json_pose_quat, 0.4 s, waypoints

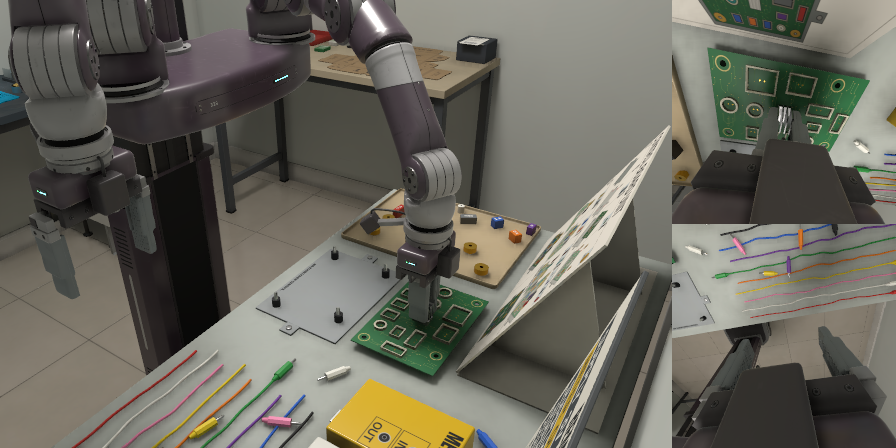R 299 -428 243, 0 1 -100, 0 -100 -1, 94. L 520 -69 38, 0 0 -100, 0 -100 0, 19. Base. Camera 833 -740 606, -50 71 -50, 82 57 -2
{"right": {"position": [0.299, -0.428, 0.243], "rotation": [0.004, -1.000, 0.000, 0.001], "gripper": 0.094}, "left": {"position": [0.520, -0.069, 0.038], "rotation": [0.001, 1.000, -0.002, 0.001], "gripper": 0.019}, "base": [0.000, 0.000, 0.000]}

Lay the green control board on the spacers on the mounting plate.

{"left": {"position": [0.488, -0.069, 0.082], "rotation": [0.002, 1.000, -0.002, 0.001], "gripper": 0.000}}
